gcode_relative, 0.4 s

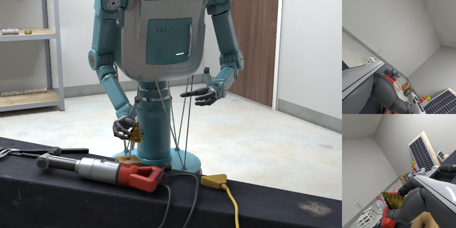R 388 -257 552, 95 22 -21, 24 -96 10, 43, tips 15 18 124, 20 71 125, 4 80 125. L 479 -70 688, 9 -100 0, -100 -9 0, 78, tips 15 0 124, 21 -93 126, 4 -93 125. Camera 1961 -900 1101, -86 43 -27, 45 89 0

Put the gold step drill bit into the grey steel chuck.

T1 G91 G1 X19.7 Y14.5 Z32.7 A-12.4 B-3.2 C0.2 S28.2
T2 G91 G1 X0.0 Y0.0 Z0.0 A0.0 B0.0 C0.0 S78.3
